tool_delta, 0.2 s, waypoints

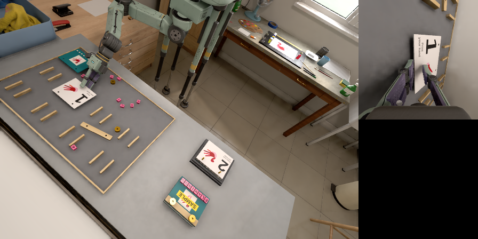R -290 740 637, -43 68 -60, -39 -74 -55, 20. Base. Camera 1554, 21 80 55, 97 -26 0

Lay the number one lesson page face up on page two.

R500500500500500500480
